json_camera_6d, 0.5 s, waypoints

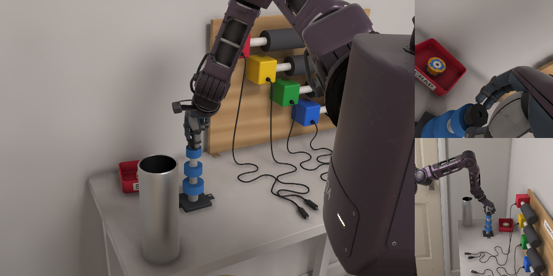R -33 6 1012, -1 90 44, -31 -42 85, 32, tips 12 17 105, 20 61 105, 6 61 105, -8 34 53, -18 32 49. Base. Camera 642, 2 -89 -45
{"arm": {"position": [-0.033, 0.006, 1.012], "rotation": [-0.951, 0.124, -0.282, -0.308, -0.424, 0.852], "gripper": 0.032, "thumb": [0.012, 0.017, 0.105], "index": [0.020, 0.061, 0.105], "middle": [0.006, 0.061, 0.105], "ring": [-0.008, 0.034, 0.053], "little": [-0.018, 0.032, 0.049]}, "base": [0.000, 0.000, 0.000]}

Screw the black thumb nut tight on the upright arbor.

{"arm": {"position": [-0.033, 0.006, 1.012], "rotation": [-0.238, 0.430, -0.871, -0.971, -0.120, 0.206], "gripper": 0.031, "thumb": [0.012, 0.017, 0.105], "index": [0.020, 0.061, 0.105], "middle": [0.005, 0.060, 0.105], "ring": [-0.008, 0.034, 0.055], "little": [-0.018, 0.032, 0.049]}, "base": [0.000, 0.000, 0.001]}
